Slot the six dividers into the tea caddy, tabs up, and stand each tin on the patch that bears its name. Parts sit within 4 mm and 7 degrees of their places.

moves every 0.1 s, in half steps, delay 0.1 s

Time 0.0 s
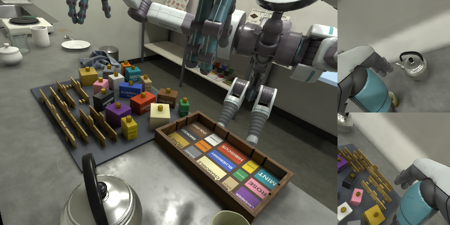C534 R434542459500600501452501412119t521486652i530630654m506630655e464550575 L519525344500600500548500588119t521514652i530370654m506370654e638517365

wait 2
Li501500500m501500500
Li503500500m502500500
Lm503500500
Li503499500
hold
Li501500500
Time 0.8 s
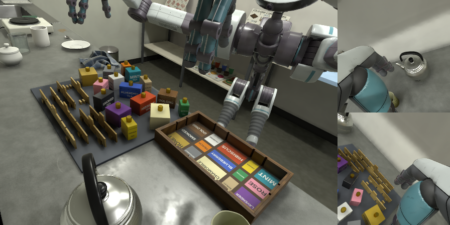C534 R434542459500600501452501412119t521486652i530630654m506630655e464550575 L519525344500600500548500588119t521514652i534370653m509370654e638516365

hold
Li500503501
L502512504t500497501i500506501m500504500
L506532509t500493501i500509501m500507500
L508548513t500490501i500510500m500510500
L509554514t500489501i500510500m500511500
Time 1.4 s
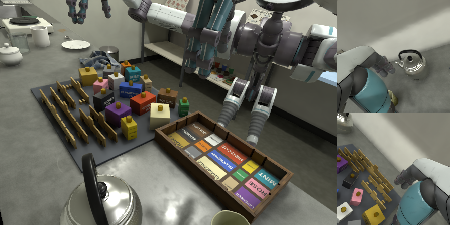C534 R434542459500600501452501412119t521486652i530630654m506630655e464550575 L520529345500600500547500588112t522509653i534378655m509375654e639518364

L509552514t500489500i500510500m500511500
L508544513t500489500i500511500m500511500e514518491
L503530510t500489500i500511500m500511500e508506496
Lt500490500i500511500m500511500e504504498
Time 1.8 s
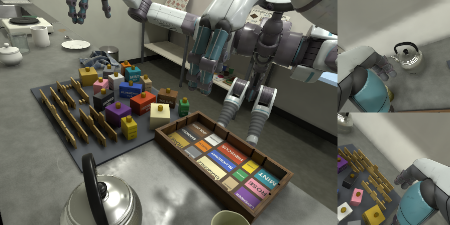C534 R434542459500600501452501412119t521486652i530630654m506630655e463550575 L522540348500600500547500588085t522495653i534392655m509388654e642524361

Lt500489500i500511500m500512500
Lt500490500i500511500m500512500
Lt500491500i500511500m500512500
L500500500t500491500i500511500m500511500
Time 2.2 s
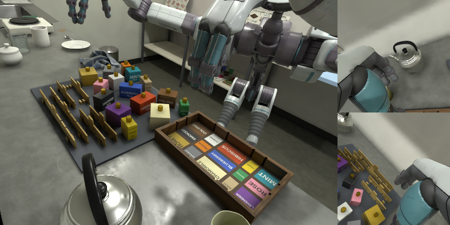C534 R434542459500600501452501412119t521486652i530630654m506630655e464550575 L522540348500600500548500588059t522483653i534405655m509403655e643524361

Lt500491500i500511500m500511500
L500502500t500490500i500511500m500511500
R500502500e500500500 Lt500490500i500511500m500511500e503496500
Re500500503 Lt500489500i500506500m500507500
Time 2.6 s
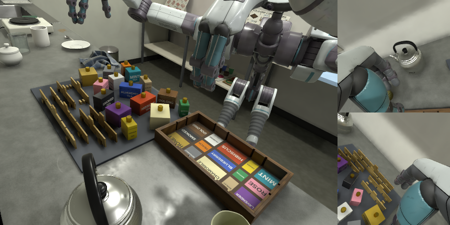C534 R434542459500600501452501412119t521486652i530630654m506630655e464550575 L522541348500600500548500588034t522472654i534419655m509417655e643524361

Re500496503 Lt500489500i500505500m500505500e504490501
Re500496503 Lt500499499i500503499m500501499e503492500
Re500496503 Lt500492497i499506498m500506498e504490501
Re500496503 Lt500498500i500501500m500502500e506488499
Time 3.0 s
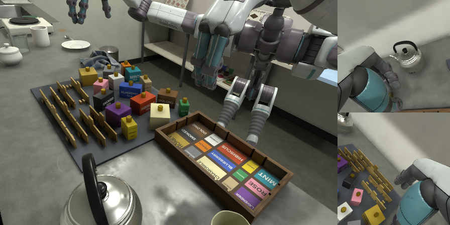C534 R434542459500600501452501412119t521486652i530630654m506630655e464550575 L522540348500600500548500588019t522463653i534425654m509423654e643522361

Re500496503 Lt500498500i500501500m501500500e506488499
R498500499e500494503 L500500500t501490498i499504499m500503499e507482500
Re500496503 Lt500502500i500499500m500499500e506486499
Re502494504 Lt500502501m500499501e503486500
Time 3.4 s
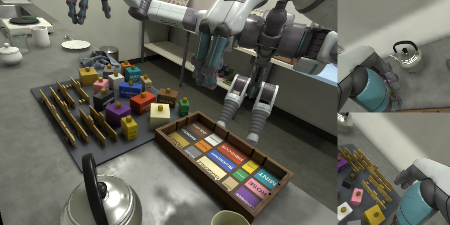C534 R434542459500600501452501412119t521486652i530630654m506630655e464549576 L522541348500600500547500588009t522456652i533429654m509426653e645519361

Re502494504 Lt500497500i500501500m500501500e504482501
Re502498501 Lt501486496i499506498m500506498e504484501
Re502496501 Lt499500500i500498500m500500501e504482501
R500500500e503496502 Li501496501m500498501e506482499
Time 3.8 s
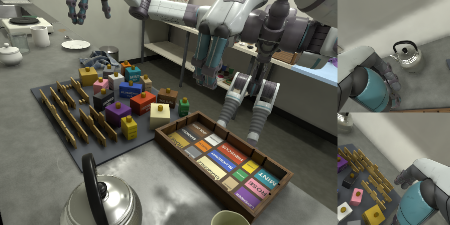C534 R434542459500600501452501412119t521486652i530630654m506630655e464548577 L522541348500600500548500588001t523451651i533431653m509428653e646516361

Re503496502 L500502500t499509503e506480499
R500502500e505494504 Le507478500
Re505494504 Le506480499
Re506494502 Le506476502
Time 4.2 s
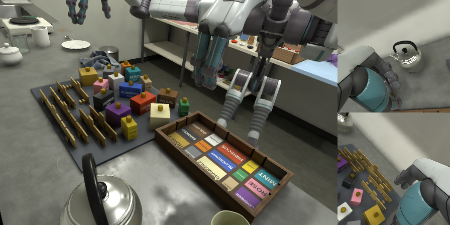C534 R434542459500600501452501412119t521486652i530630654m506630655e465547577 L522541348500600500548500588014t521459653i534425654m509425654e647512361

Re506494502 Le506474502
Re506492502 L500502500e506476502
Re506494502 Le505478504
Re506492502 Le505478504
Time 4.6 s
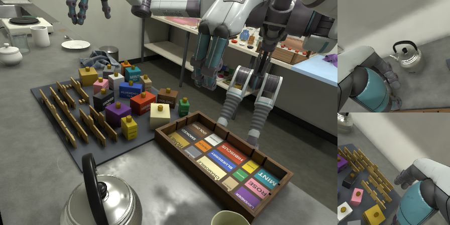C534 R434543459500600501452501412119t521486652i530630654m506630655e466545578 L522541348500600500548500588014t521459653i534425654m509425654e648507362

R500502500e508492503 Le505478504
Re508490503 Le504478505
Re509490501 Le504478505
Re510488503 L500502500e504476508
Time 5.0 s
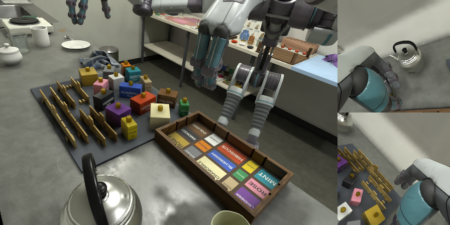C534 R434543459500600501452501412119t521486652i530630654m506630655e468544579 L522541348500600500548500588014t521459653i534425654m509425654e649502363

Re512484504 Le505470511
Re514482505 Le505466511
Re514482505 Le503466512
Re514480505 Le504468515
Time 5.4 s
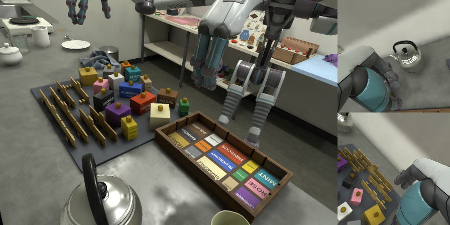C534 R434543459500600501452501412119t521486652i530630654m506630655e470541580 L522541348500600500548500588014t521459653i534425654m509425654e650496365

Re514478505 L500500500e504464518
Re514478505 Le503464520
R500500500e511482505 Le503472517
Re509484504 L500500500e503478517
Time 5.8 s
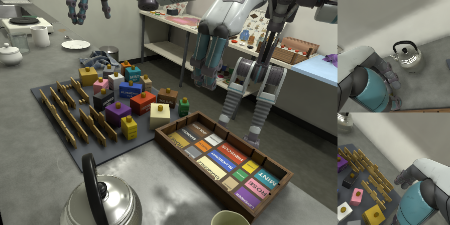C534 R434543459500600501453501412119t521486652i530630654m506630655e473536581 L522541348501600500548500588014t521459653i534425654m509425654e650488368

Re509486501 Le501480516
Re508486503 Le503476517
R500498500e506488502 L500498500e501482516
R500496500e504490501 L500496500e501486513
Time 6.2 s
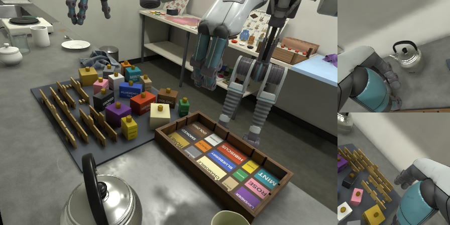C534 R434543459500600501452501412119t521486652i530630654m506630655e475533582 L522541348500600500548499588014t521459653i534425654m509425654e650484372

Re504492501 Le502486511
L502496501
R500496500e503496500 Le501492506
hold
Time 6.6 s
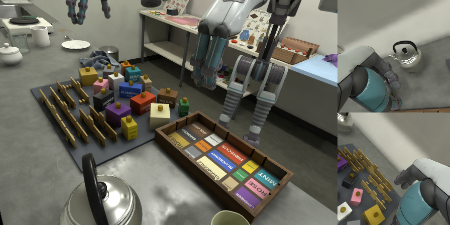C534 R434543459500600501452501412119t521486652i530630654m506630655e476532582 L522541348500600500548499588014t521459653i534425654m509425654e650481374

L498490499
R502500501
hold
hold
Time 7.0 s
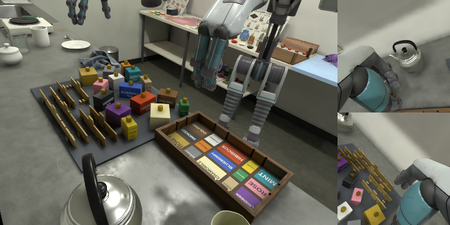C534 R434543459500600501452501412119t521486652i530630654m506630655e476532582 L522541348500600500548499588014t521459653i534425654m509425654e650481374

L500496500
B502500495
B506499483
B511498465
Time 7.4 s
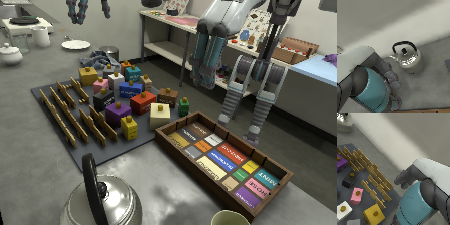C534 R434542461500600501452501412119t521486652i530630654m506630655e476532583 L520540349500600500548500588014t521459653i534425654m509425654e650481374

B516497449
B520496438
B523495432
B523495431
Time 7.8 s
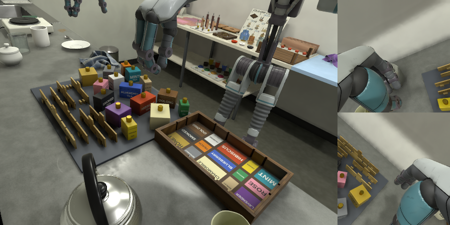C534 R422542486500600501439501421119t521486652i530630654m506630655e482532598 L490541362500600500561500579014t521459653i534425654m509425654e626481368

B521496435
B518497444
B514498457
B509498473
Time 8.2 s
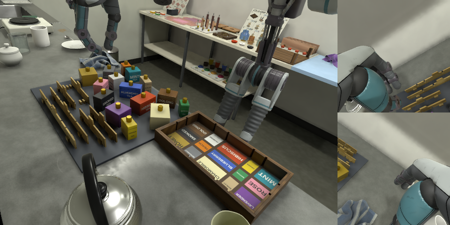C534 R413542517500600500426500433119t521486652i530630654m506630655e493532618 L458541384501600500574499567014t521459653i534425654m509425654e591481365

hold
hold
hold
hold
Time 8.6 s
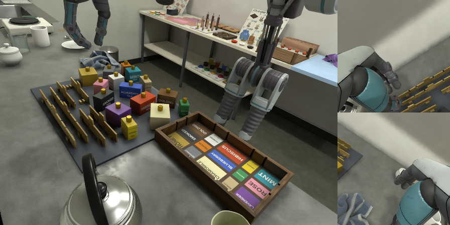C534 R412542523500600501424501435119t521486652i530630654m506630655e496532622 L453541388501600500576500565014t521459653i534425654m509425654e582481365

hold
R497502500
hold
hold
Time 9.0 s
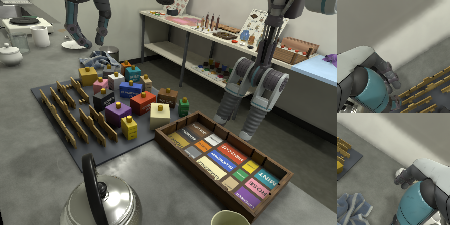C534 R412542523500600501424501435119t521486652i530630654m506630655e496532622 L453540388500600500576500564014t521459653i534425654m509425654e583481365

hold
L486512499
R500500500 L467530501499500502500
L447548501498500503500
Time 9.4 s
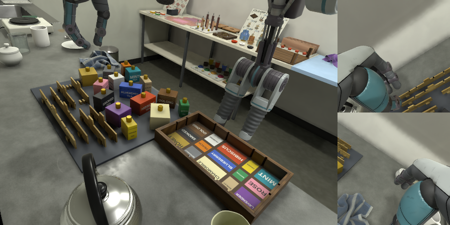C534 R413542523500600501424501435119t521486652i530630654m506630655e496531622 L451542388500600500576500565014t521459653i534425654m509425654e582481366

L436556500
L428560500496500505500e445532542
L426564500495500506500e443534548
L426566500494500505500e442540552
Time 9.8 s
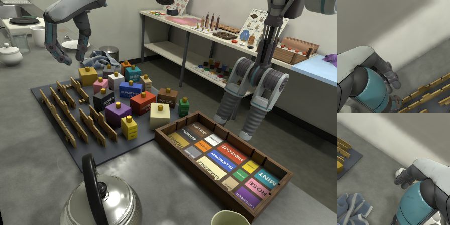C534 R412542523500600501424501436119t521486652i530630654m506630655e496531622 L437554387498600498576502564014t521459653i534425654m509425654e572488372

L428572500494500505500e444546556
L436578500495500506500e451550553
L447580498495500506500e462550549
L467580498495500506500e474548536
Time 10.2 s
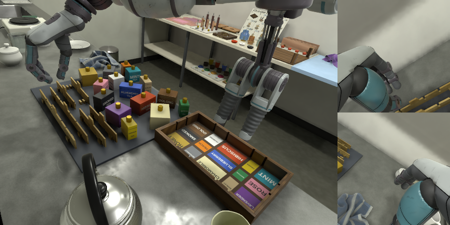C534 R412542523500600501424501436119t521486652i530630654m506630655e496531622 L423569387496600495576506564014t521459653i534425654m509425654e560497384

L483574500e486542522
L496558499
L500544500498500503500
L500526500
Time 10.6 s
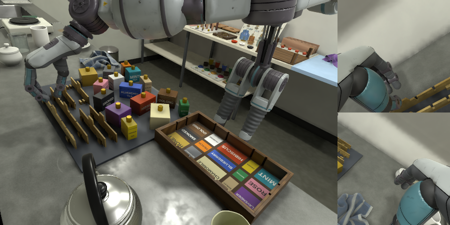C534 R412542523500600501424501435119t521486652i530630654m506630655e496532622 L420583387494600494576509564014t521459653i534425654m509425654e556506390

hold
hold
hold
L502506504
L502510504497500500500
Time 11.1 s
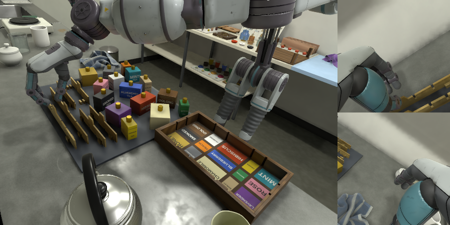C534 R412542523500600501424501435119t521486652i530630654m506630655e496532622 L420585387493599493576510564014t521459653i534425654m509425654e556508390

L502518504
L500520503
L499520502
L498514499
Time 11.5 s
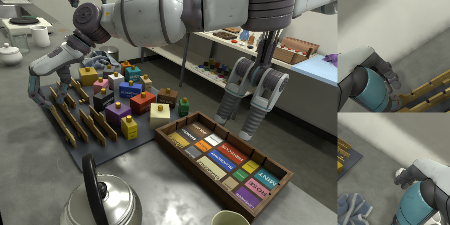C534 R412542523500600501424501435119t521486652i530630654m506630655e496532622 L420589387493599492576511564014t521459653i534425654m509425654e556510391

L500508497
L501502498
hold
hold
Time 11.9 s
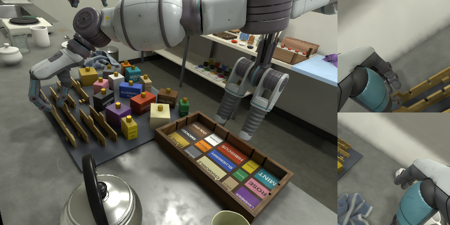C534 R412542523500600501424501435119t521486652i530630654m506630655e496532622 L420591387493599492576511564014t521459653i534425654m509425654e555511391

Lt500497500i500501500m500501500
Lt500494500i500505500m500505500
hold
L500500500t500495500i500505500m500505500
